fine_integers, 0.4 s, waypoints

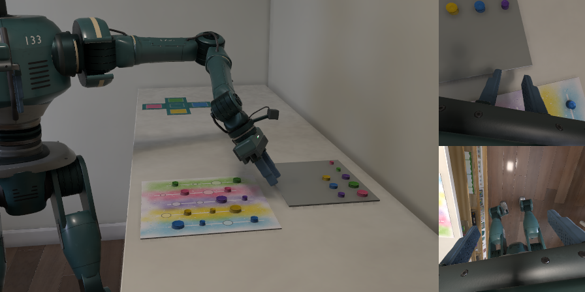R 347 -61 281, 0 0 -100, 0 -100 0, 110. L 425 546 56, 38 43 -82, 75 -66 0, 34. Base. Camera 1334 -53 510, -85 42 -33, 45 90 0
34721,-6057,28104,-31400,16,-2,11000,42546,54616,5626,-25326,-11459,-7991,3400,0,0,0

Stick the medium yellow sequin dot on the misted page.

34731,-6056,28101,-31406,15,-5,11000,40359,69586,5086,-25303,-11457,-8018,3400,3,-3,0
